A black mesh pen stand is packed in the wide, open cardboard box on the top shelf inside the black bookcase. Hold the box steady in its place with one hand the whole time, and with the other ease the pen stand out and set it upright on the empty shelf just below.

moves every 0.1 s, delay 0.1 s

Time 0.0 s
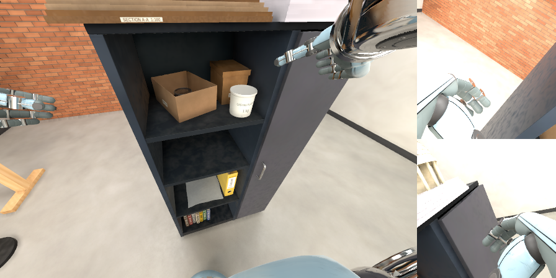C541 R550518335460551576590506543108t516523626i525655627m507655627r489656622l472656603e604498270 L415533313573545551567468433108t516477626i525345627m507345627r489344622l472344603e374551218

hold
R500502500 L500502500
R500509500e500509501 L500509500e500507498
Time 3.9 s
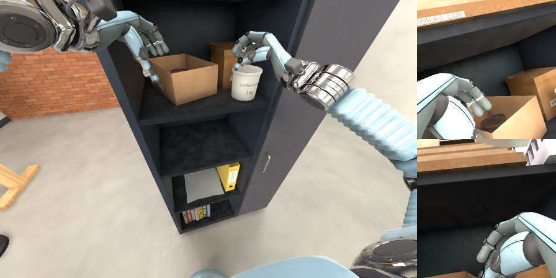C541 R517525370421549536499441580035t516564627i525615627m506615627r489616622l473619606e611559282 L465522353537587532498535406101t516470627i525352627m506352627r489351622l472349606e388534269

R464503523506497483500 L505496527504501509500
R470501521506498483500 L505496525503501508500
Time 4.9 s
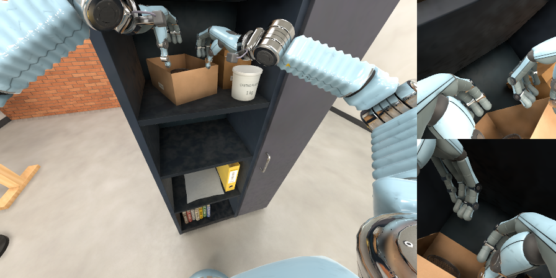C541 R494529390462584538451446569035t516564627i525615627m506615627r489616622l473619606e592535308 L469520380514591538486540409101t516470627i525352627m506352627r489351622l472349606e404528284

R499501506500498490500e493486504 L501500512501500503500
R500500502500499494500
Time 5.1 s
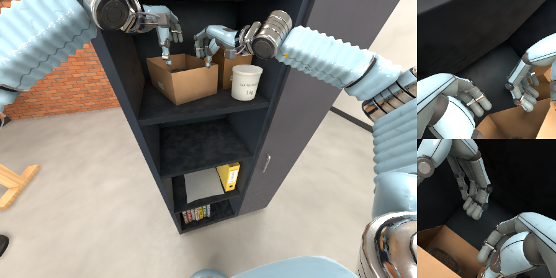C541 R494529392469587538446451568035t516564627i525615627m506615627r489616622l473619606e591530309 L469520383512591539485540410101t516470627i525352627m506352627r489351622l472349606e406528286

hold
L500500499
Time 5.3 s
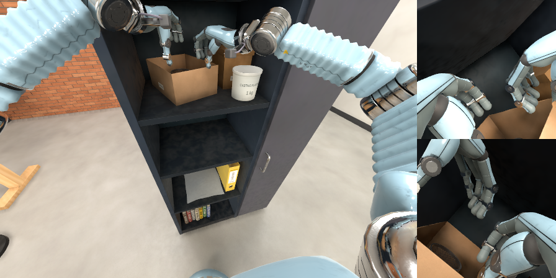C541 R494530392472588537443453568035t516564627i525615627m506615627r489616622l473619606e589529310 L469520384511591539485541410101t516470627i525352627m506352627r489351622l472349606e407527286

hold
R500500501 L500500501
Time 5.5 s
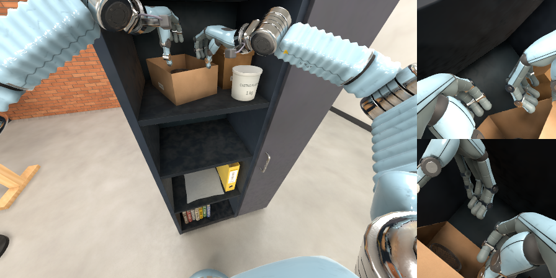C541 R494530392472588538443453568035t516564627i525615627m506615627r489616622l473619606e589529310 L469520384511591539485541410101t516470627i525352627m506352627r489351622l472349606e407527287

R499503504498500499500 L500502507
R498507507495500497500 L499503513500499501500
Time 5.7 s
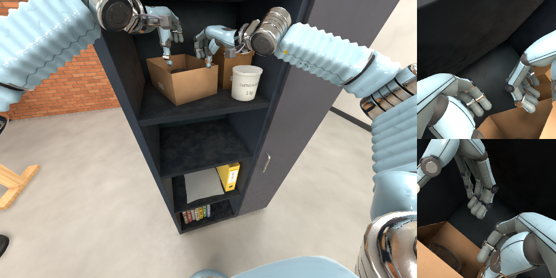C541 R494530393472588537443453568035t516564627i525615627m506615627r489616622l473619606e589529310 L469520385511591539485541410101t516470627i525352627m506352627r489351622l472349606e407527287

R497511510494501496500 L499505520500499502500
R496514511494501496500 L499508524501499502500
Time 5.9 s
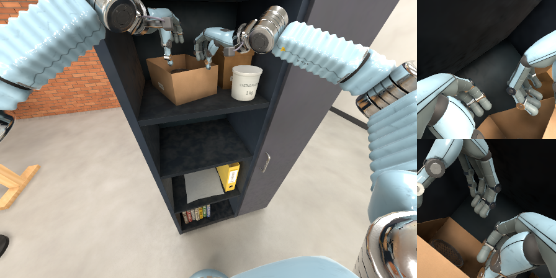C541 R494532394474591533442458570035t516564627i525615627m506615627r489616622l473619606e588528312 L469521388510591539485540410101t516470627i525352627m506352627r489351622l472349606e409528288

R497517511496500497500 L499511526
R497518510498498499500 L499513525500498501500
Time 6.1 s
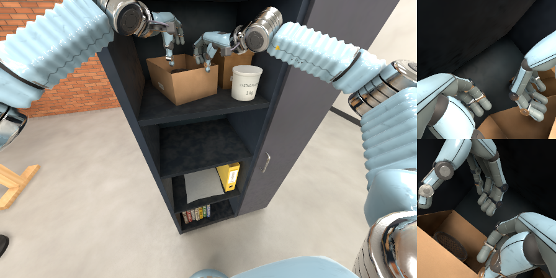C541 R493536397477593529441463572035t516564627i525615627m506615627r489616622l473619606e585528313 L469523394508591540485541410101t516470627i525352627m506352627r489351622l472349606e412528290

R498517507500497501500 L499515520
R499515504501496502500 L500516514500499501500
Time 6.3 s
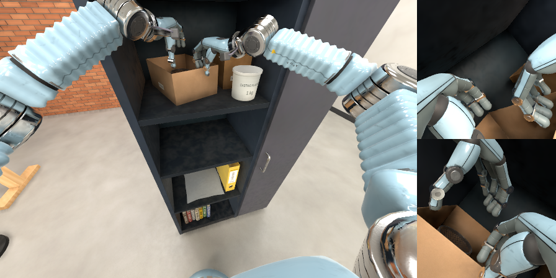C541 R492540399477593528440464571035t516564627i525615627m506615627r489616622l473619606e584530314 L468526399507592539486540409101t516470627i525352627m506352627r489351622l472349606e415529292

R499511501502495502500 L499515509499499501500
R500508499502495501500 L499512506
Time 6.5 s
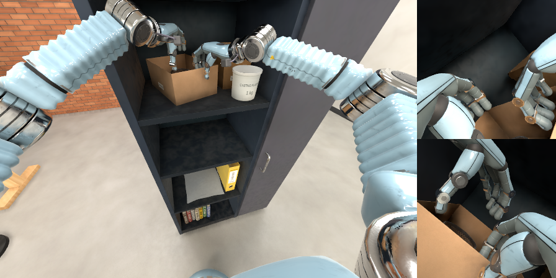C541 R492543399474593528438462569035t516564627i525615627m506615627r489616622l473619606e584532315 L468530402506592539486539409101t516470627i525352627m506352627r489351622l472349606e417530293

R500504499 L500507503
hold
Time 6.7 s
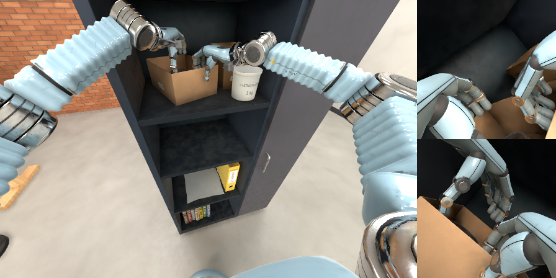C541 R492544399473592528436461566035t516564627i525615627m506615627r489616622l473619606e584533314 L468532403506592538487539409101t516470627i525352627m506352627r489351622l472349606e418531294

hold
hold
hold
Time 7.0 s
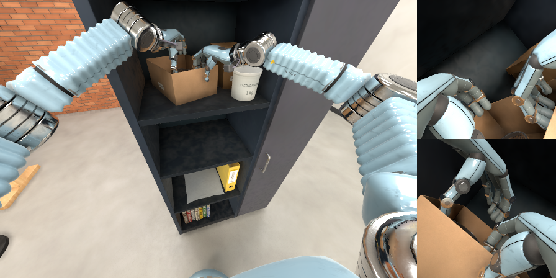C541 R492545399473592528436461566035t516564627i525615627m506615627r489616622l473619606e584534314 L468533403506592538487539409101t516470627i525352627m506352627r489351622l472349606e418532294

hold
R500499499 L499499499
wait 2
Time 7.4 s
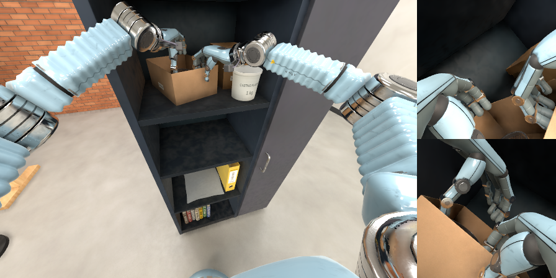C541 R492545399473592528436461566035t516564627i525615627m506615627r489616622l473619606e584534314 L468533403506592538487539409101t516470627i525352627m506352627r489351622l472349606e418532294

hold
R500500500500499500500t500505499i500495500m500495500r500495500l500495500 L500507502499499500500
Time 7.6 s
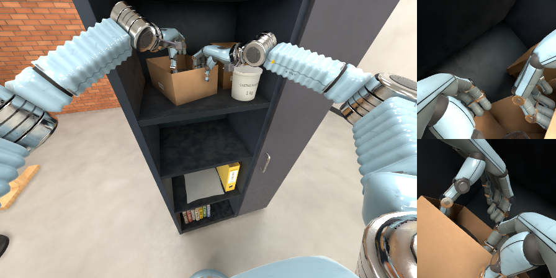C541 R492544399473592528436461566035t516564627i525615627m506615627r489616622l473619606e584534314 L468532403506592538487539409101t516470627i525352627m506352627r489351622l472349606e418532294

R500500500500498500500 L500516505498499500500
Rt500505501i500495500m500495500r500495500l500495500 L501524507498499500500e504507502
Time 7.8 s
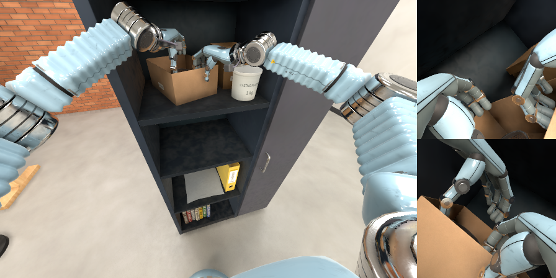C541 R492544399473592528436461566033t516565627i525614627m506614627r489615622l473617606e584534314 L468534404506592538487538408101t516470627i525352627m506352627r489351622l472349606e419532294

Rt500504500i500495500m500495500r500495500l500495500 L501528508498499501500
Rt500504500i500495500m500495500r500495500l500495500 L501526505498499501500
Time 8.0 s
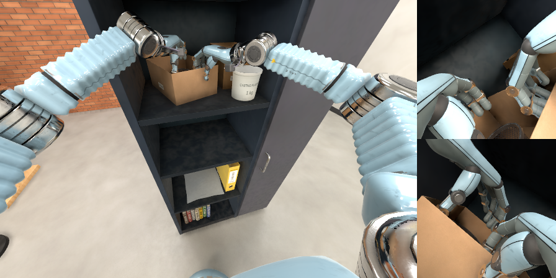C541 R492544399472592528435461565025t516569626i525610627m506611627r489611622l473614606e584534314 L468539405505593536488536408101t516470627i525352627m506352627r489351622l472349606e420533294

Rt500504499i500495500m500495500r500495500l500495500 L500522501
Ri500495500m500495500r500495500l500495500 L500518499
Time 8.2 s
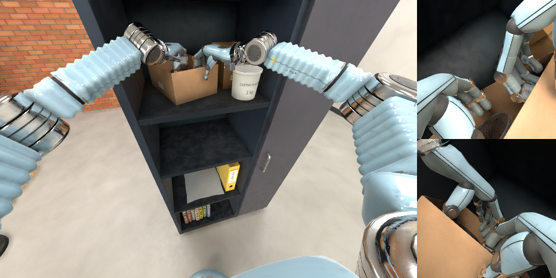C541 R492544399472592528435461565019t516571627i525607627m506607627r489608622l473610606e584533314 L468544407504594535488535407101t516470627i525352627m506352627r489351622l472349606e421535295

Ri500495500m500495500r500495500l500495500 L500512499499500500500
Rt500499500i500495500m500495500r500495500l500495500 L500506499
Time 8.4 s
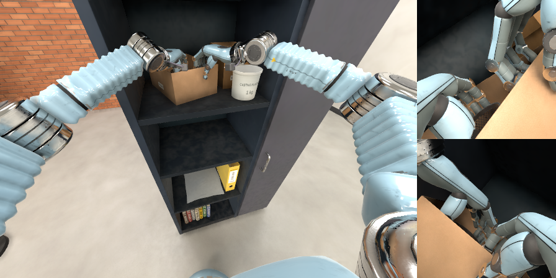C541 R492544399472592528435461565013t517575627i525604627m506604627r489605623l472607606e584533314 L468549407504594535488535407101t516470627i525352627m506352627r489351622l472349606e420538295

Rt499495502i500495500m500495500r500495500l500495500
Ri500495500m500495500r500495500l500495500
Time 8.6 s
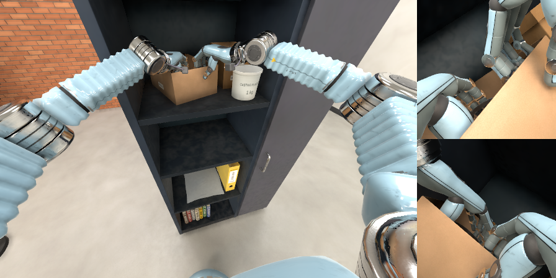C541 R492544399473592528435461565009t517575626i525601627m506601627r489602623l472604606e584533314 L468550406504594533488534407101t516470627i525352627m506352627r489351622l472349606e420539295

Rt500497501i500495500m500495500r500495500l500495500 L500499499
Ri500498500m500499500r500496500
